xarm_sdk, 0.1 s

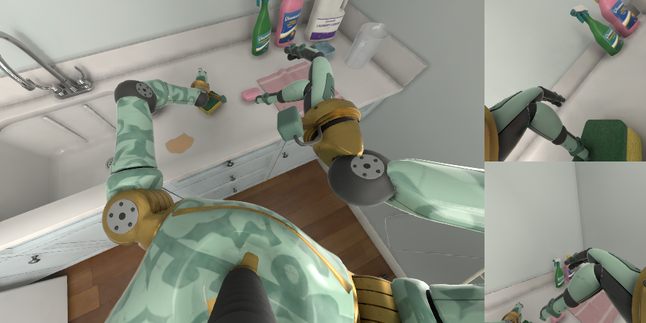R 350 57 372, 39 79 -47, 91 -23 36, 80, tips 12 -7 104, 18 85 105, 3 86 106. L 574 369 60, 41 24 -88, -75 -45 -48, 81, tips 11 8 104, 18 -89 104, 3 -90 105. Camera 110 24 563, 36 14 -92, 36 -93 0
right.set_servo_cartesian([350.4, 56.9, 371.9, 142.8, -53.9, 107.2])
right.set_gripper_position(842)
right.move_thumb(12.4, -6.9, 104.2)
right.move_index(17.8, 85.3, 105.1)
right.move_middle(3.4, 85.9, 105.5)
left.set_servo_cartesian([574.0, 368.5, 59.5, -151.6, 0.0, -59.0])
left.set_gripper_position(850)
left.move_thumb(11.5, 8.4, 103.8)
left.move_index(17.8, -89.0, 104.3)
left.move_middle(3.4, -89.5, 105.2)

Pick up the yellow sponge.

right.set_servo_cartesian([354.2, 51.5, 358.3, 142.6, -50.9, 109.4])
right.set_gripper_position(839)
right.move_thumb(12.6, -7.0, 104.2)
right.move_index(17.8, 85.1, 104.8)
right.move_middle(3.4, 86.1, 105.5)
left.set_servo_cartesian([563.4, 336.8, 57.7, -152.6, 0.1, -59.0])
left.move_thumb(13.6, 11.5, 102.8)
left.move_middle(3.4, -89.5, 105.3)
